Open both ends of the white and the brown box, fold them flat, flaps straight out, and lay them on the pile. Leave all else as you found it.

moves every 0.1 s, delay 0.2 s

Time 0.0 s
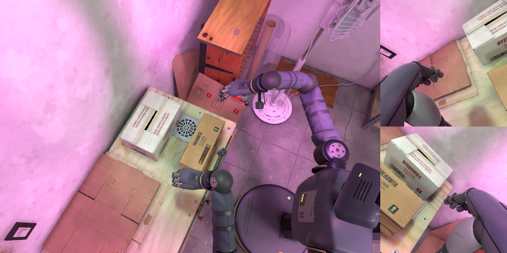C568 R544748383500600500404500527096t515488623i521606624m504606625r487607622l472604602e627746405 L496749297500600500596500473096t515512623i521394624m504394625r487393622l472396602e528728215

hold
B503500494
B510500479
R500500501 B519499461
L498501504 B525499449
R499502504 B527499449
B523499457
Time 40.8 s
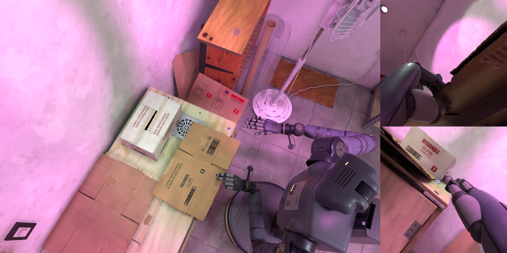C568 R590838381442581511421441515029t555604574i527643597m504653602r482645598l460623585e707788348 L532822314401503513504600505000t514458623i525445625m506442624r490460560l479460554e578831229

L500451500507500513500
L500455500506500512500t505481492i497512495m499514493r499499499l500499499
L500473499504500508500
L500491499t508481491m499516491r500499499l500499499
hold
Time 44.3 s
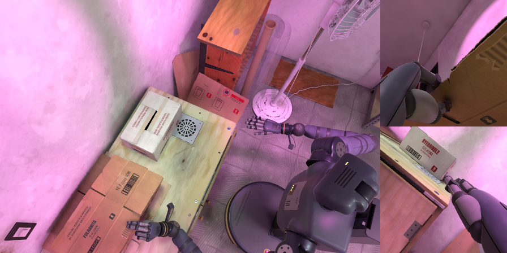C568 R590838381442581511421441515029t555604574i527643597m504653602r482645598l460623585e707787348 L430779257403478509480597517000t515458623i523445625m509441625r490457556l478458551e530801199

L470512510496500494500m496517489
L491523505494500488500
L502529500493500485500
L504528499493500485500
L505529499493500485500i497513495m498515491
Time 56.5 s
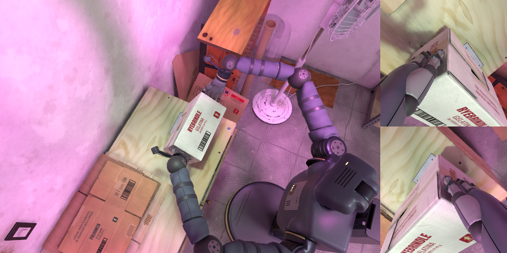C568 R514771394453531417503594534031t555604574i527644596m505655600r482646597l460623585e615737406 L491772346538531587525406523030t555396575i527357596m504346600r482355597l460377585e510721236

R506518494490499490500m499493508r500494505e489505498 L512518506498499486500i499503504m500510511e494525508
R503519495491500492500 L508519506499499489500e494527506
R500517494493500495500m500492509 L505518505500499492500m500511512
R498515493494500498500i500496505m500492510r501496504 L503516505502499494500
R498510494m500491510r501497504 L503510506503499496500
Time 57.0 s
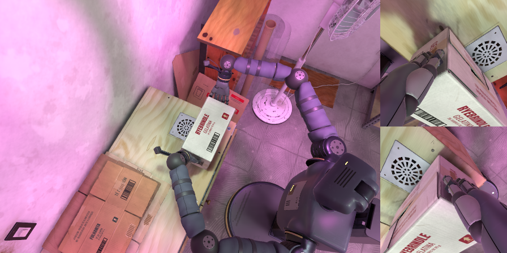C568 R522780394461531413525594522030t555604574i526643597m504654600r482645597l460623585e612738405 L499780346545531584502406533031t555396575i527356596m504345601r482355597l460377585e507730240

R498503494m500492509 Lm501509510r501504505
Rm500489511r501497504 L504502506
Rm500491509r501496505 Li500503503m501510510
Ri500497503 L503502505m501511511
R502501504495500502500m500493507 L497502495
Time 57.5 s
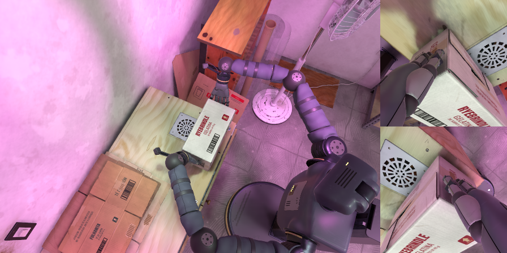C568 R523785394463532413529593522029t555604574i527643598m505654602r482644598l460623585e610740405 L499785346547531583499406535030t555396575i527356597m504346601r482355598l460377585e507734241

R510501519m499492507r500497503 L490501480m500510510
R517502518501499506500i500500499 L495489474506504504500i499500500m500509508r500501500
R521505505509496511500i500503497m500502498r500503496 L509474477508511512500i500498498m499499498r499497497e501483468
R523506494514494514500i500503496m500507494r500504496 L520464482509515516500m500493493r499496496
R524508493516494515500i500502498m500507493r500504496 L521464483509516518500i500498498m500491491
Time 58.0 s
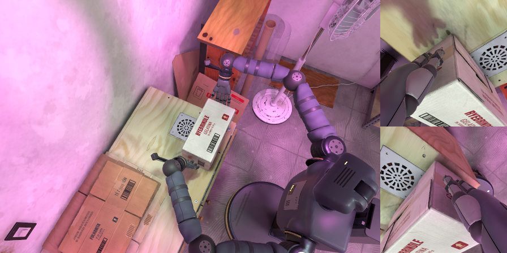C568 R526786400463530412526594522024t555604574i527640601m504645609r483640602l460623585e613741406 L497783339549529583502405532024t555396575i526359599m505356612r483359602l460377585e506734233

R522511494516494514500i500501499m500504496 L519468484508516518500i500499499m500494494
R520513494516494514500 L517472484508517518500m500497497
R521515494516493514500 L518476488508517517500
R522516494516493513500 L519480493508517517500e505489487
R523517493516494513500 L519487500508516518500
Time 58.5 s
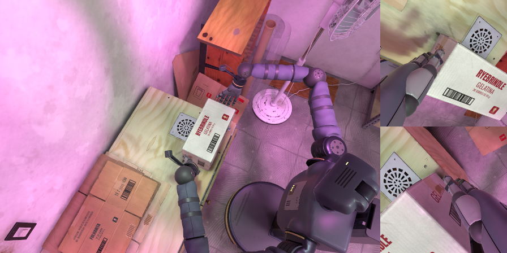C568 R538792397463545419496587550030t555604574i527643597m504653602r483645597l460623585e637743410 L508766329562535571540409510029t555396575i526357597m505347603r482355598l460377585e508724219

R524518491516494514500 L518493507508516518500
R525518489516494514500 L518497511508517517500
R525517487516494514500 L516500512508517517500
R526518484516494513500 L514501512508516518500
R526518483516494513500 L513502513508516518500
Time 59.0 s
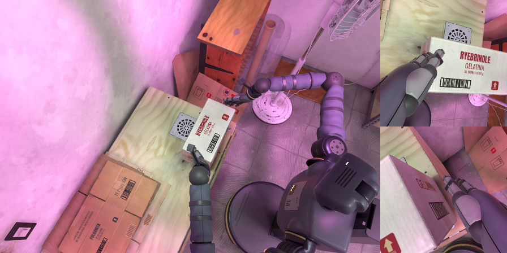C568 R551801393458558430468563571030t555604574i527643597m504653602r483645597l460623585e659748407 L519760330568547556566428480030t555396575i526356597m505347602r482355598l460377585e510720217

R526518484516494514500 L511504513508516517500e499501509
R525519485515494514500e533507482 L509505513508516517500e499501508
R517514489511495509500 L506503509506511512500e499502506
R507505495 L502501504503504505500e500500502
hold
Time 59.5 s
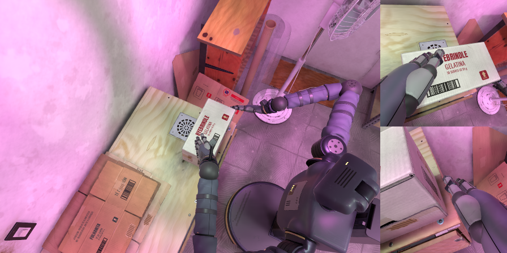C568 R565812385449565444447528580030t555604574i527643597m504653602r483645597l460623585e679752399 L525762336565563543575458449030t555396575i526356597m505347602r482355598l460377585e509721222

R499500500500500500500
hold
hold
hold
hold
L499499499
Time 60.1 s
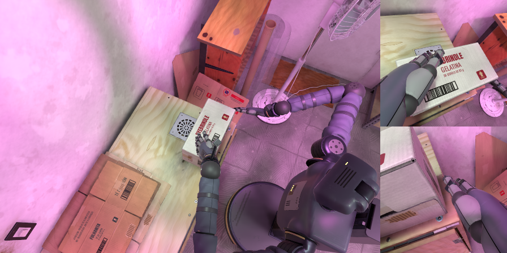C568 R566813384448566445445523580030t555604574i527643597m504653602r483645597l460623585e682752397 L526762337564565542575463445030t555396575i526356597m505347602r482355598l460377585e509721222

hold
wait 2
Rt501499500i500499501
Rt514488507i497494507m500488511r500496504l500500501
R500500500t523461524i493482517m499445524r501472519l500491508
Rt509432541i490472522m501404502r504421515l508449519
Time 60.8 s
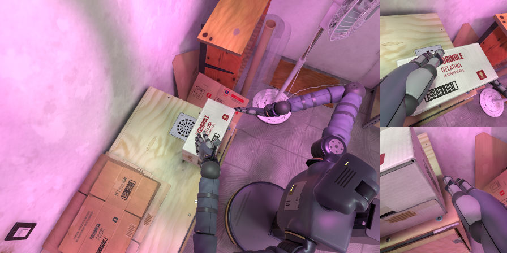C568 R566813384448566445445523580030t555604574i527643597m504653602r483645597l460623585e682752397 L526762337564565542575463445030t555396575i526356597m505347602r482355598l460377585e509721222

Rt471413543i492473518m502411465r507403477l517421495
Rt441419526i495479511m502448450r506431450l516432466
Rm501485467r503474455l517470458
Rt472475498r501497481l506496477
Rt489491498m500499496r500500494l501500493
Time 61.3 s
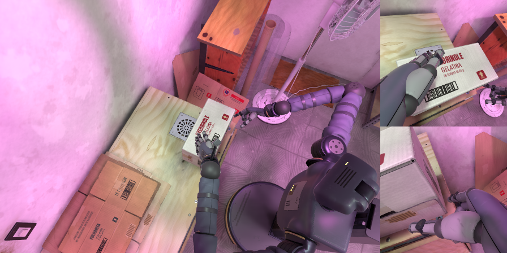C568 R566813384448566445445523580051t546513625i516611622m505547587r489543587l473543584e681752397 L525762337564565542575463445030t555396575i526356597m505347602r482355598l460377585e509721222

R500502500502500501500t495507500i500494502r500500498l501500498 L501501502500502501500
R499506499508501503500t497511501i500488502 L502505508502505505500
R498508499513502505500t499514500l500500499 L502508514504508509500
R498509499515502507500t500512494i500488496 L503510516505510511500
R498510498516501508500t500512487i500490491 L504510517505510511500
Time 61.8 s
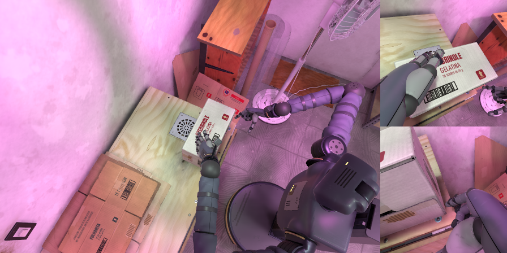C568 R566815384446568449445518582061t515496624i515600625m506543574r490540566l479539560e681753398 L526763339563566541574466442030t555396575i526356597m505347602r482355598l460377585e509722224

R498509498518502508500t501511484i501487484 L503510518506510512500
R498509498519502508500t501510488i501489486 L503511519506511512500
R497508498519502508500t501511493i501490491 L504512519506512513500
R496508498519502509500t500503497i501492497e464499516 L504512520506512513500e500506519
R496506497519501509500t501505499i501496499 L504512520506512513500
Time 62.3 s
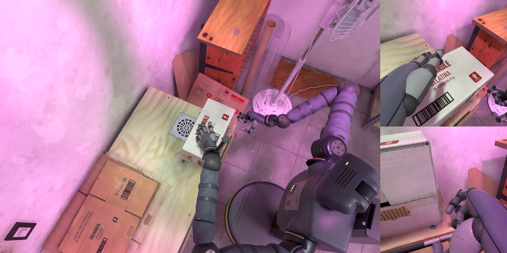C568 R565820384435572474448484584031t516515609i516579610m506543574r490540566l478539560e675753401 L527769348555575536565488425030t555396575i526356597m505347602r482355598l460377585e508726232

R497506497520501509500t500501500e466515509 L504513520506512513500
R497503498520502509500t501508498i501493497m501500498r500500498l501500498e470519506 L504512519506511513500
R498502498519502509500t500502500i500499500m501500500r500500499l501500500 L504512519506511513500
R498501497519502509500t500504499i500494499m500500499r500500499l500500499e479523501 L504512519506512513500
R497500498519503509500t500498501i499503502m500500501r500500501l500500501e485526499 L504512519506512512500
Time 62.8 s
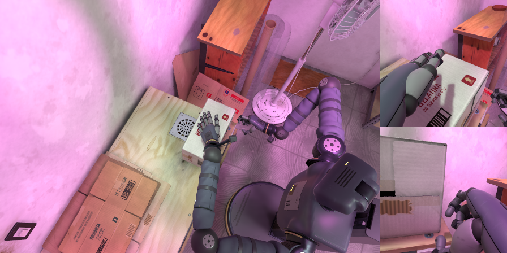C568 R563823384424565501456447573019t517523606i517570607m506543574r490540566l479539559e657758407 L529776359543584533547511412030t555396575i526356597m505347602r482355598l460377585e508731242

R497499499519503508500e489525497 L504512519506511512500
R497497499519502508500 L504512519506511513500
R497495498519502509500i500501500 L504512519507512513500
R497493498519502509500e492518496 L504512520507512513500
R497493499519502508500 L504513519506512513500
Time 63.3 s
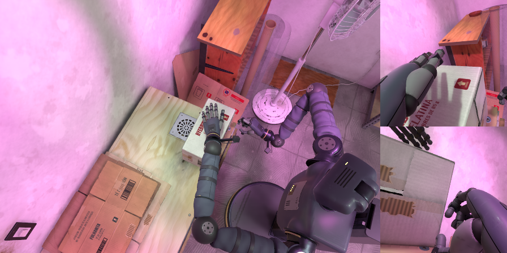C568 R561822384415547525470419549018t517524606i517570608m506543574r490540566l479539560e648770407 L531783370529589534521529407030t555396575i526356597m505347602r482355598l460377585e509739252

R497492499519502508500 L505512519506512513500
R497491499519502508500e495512496 L504513519506512513500
R496491499519502508500e497513495 L503513519506512513500
R497493500515501507500 L503511515505509511500
R499496500507501504500 L502505507503504506500
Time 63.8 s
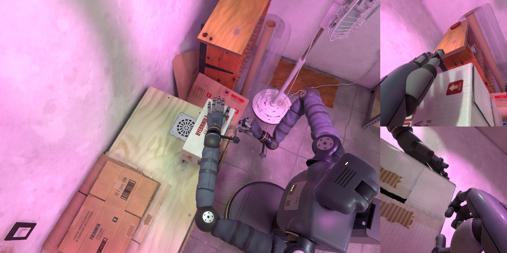C568 R559817384411520540486403517018t517524606i517570608m506543574r490540566l479539560e644778405 L533790381516591539490541409030t555396575i526356597m505347602r482355598l460377585e512751261

hold
R500499499500500500500
hold
R497501502 L500507501
R491503507 L500520503
